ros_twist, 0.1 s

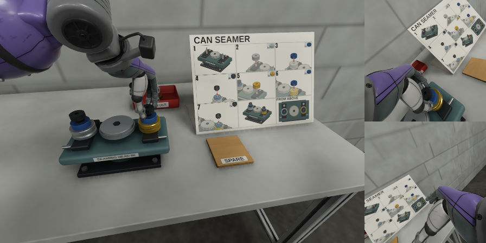R 495 -299 228, 33 76 -56, 91 -42 -4, 96, tips 15 -12 123, 21 106 124, 4 106 125, -13 107 122. L 505 202 136, -1 -1 -100, -100 -7 1, 34, tips 14 -22 124, 24 -71 125, 6 -72 125, -10 -42 60. Base. Camera 204 25 342, 78 23 -59, 28 -96 0

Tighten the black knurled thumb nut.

right_twist: {linear: {x: 0.000, y: 0.000, z: 0.000}, angular: {x: 0.00, y: 0.00, z: 0.00}}
right_gripper: {position: 0.096}
right_thumb: {thumb_x: 0.000, thumb_y: 0.000, thumb_z: 0.000}
right_index: {index_x: 0.000, index_y: 0.000, index_z: 0.000}
right_middle: {middle_x: 0.000, middle_y: 0.000, middle_z: 0.000}
right_ring: {ring_x: 0.000, ring_y: 0.000, ring_z: 0.000}
left_twist: {linear: {x: 0.000, y: 0.000, z: 0.000}, angular: {x: -0.01, y: 0.02, z: 2.12}}
left_gripper: {position: 0.034}
left_thumb: {thumb_x: 0.000, thumb_y: 0.000, thumb_z: 0.000}
left_index: {index_x: 0.000, index_y: 0.000, index_z: 0.000}
left_middle: {middle_x: 0.000, middle_y: 0.000, middle_z: 0.000}
left_ring: {ring_x: 0.000, ring_y: 0.005, ring_z: 0.016}
cmd_vel: {linear: {x: 0.000, y: 0.000}, angular: {z: 0.00}}
